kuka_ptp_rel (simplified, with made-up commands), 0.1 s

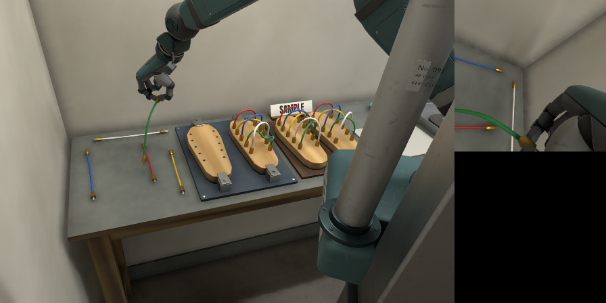R joints -71 46 77 27 -18, 278 634 160, 14 -16 -98, 8 99 -15, 0, tips 17 35 105, 19 56 108, 6 45 63. Torso joints 683. Base. Camera -436 279 612, 77 18 -61, 27 -96 6

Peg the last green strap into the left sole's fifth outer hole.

PTP_REL {A1 -0.60, A2 -0.57, A3 0.62, A4 0.89, A5 -3.18}
GRIP(0.4)
